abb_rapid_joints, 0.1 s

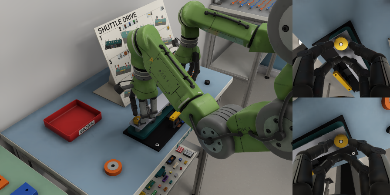R joints -3 -36 96 36 41 -120 157, 454 -178 958, -1 0 -100, -40 -92 0, 28, tips 18 -22 146, 18 22 146, -18 9 147, -18 -6 147. L joints -17 -7 42 80 65 -154 -130, 462 78 958, 0 0 -100, 85 -53 0, 29, tips 19 22 146, 18 -23 147, -18 -6 147, -18 9 146. Torso joints 810. Base. Camera 75 637 1530, 45 -67 -59, -82 -57 2
T_ROB_R: MoveAbsJ [-2.9,-35.6,96.5,36.2,41.2,-120.1,157.4], vmax, fine, tool0;
T_ROB_R: g_MoveTo 28.3;
T_ROB_R: Set_thumb [18.4,-22.2,146.2];
T_ROB_R: Set_index [18.4,22.1,146.3];
T_ROB_R: Set_middle [-18.4,8.8,146.8];
T_ROB_R: Set_ring [-18.4,-6.3,147.0];
T_ROB_L: MoveAbsJ [-17.4,-6.9,41.9,80.4,65.3,-153.9,-129.7], vmax, fine, tool0;
T_ROB_L: g_MoveTo 28.6;
T_ROB_L: Set_thumb [18.7,21.9,146.2];
T_ROB_L: Set_index [18.4,-22.7,146.9];
T_ROB_L: Set_middle [-18.4,-5.9,146.8];
T_ROB_L: Set_ring [-18.4,9.3,146.5];
Set_torso [809.6];
Set_base [0.0,0.0,0.0];

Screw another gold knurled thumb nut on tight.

T_ROB_R: MoveAbsJ [-1.7,-31.8,84.4,51.0,47.7,-130.5,143.7], vmax, fine, tool0;
T_ROB_R: g_MoveTo 36.8;
T_ROB_R: Set_thumb [18.4,-28.2,146.2];
T_ROB_R: Set_index [18.4,27.1,146.3];
T_ROB_R: Set_middle [-18.4,15.8,146.8];
T_ROB_R: Set_ring [-18.4,-13.3,147.0];
T_ROB_L: MoveAbsJ [-17.4,-9.9,51.2,72.2,61.3,-149.3,-114.7], vmax, fine, tool0;
T_ROB_L: g_MoveTo 37.0;
T_ROB_L: Set_thumb [18.7,27.9,146.2];
T_ROB_L: Set_index [18.4,-27.7,146.9];
T_ROB_L: Set_middle [-18.4,-12.9,146.8];
T_ROB_L: Set_ring [-18.4,16.3,146.4];
Set_torso [815.2];
Set_base [0.1,0.0,0.0];
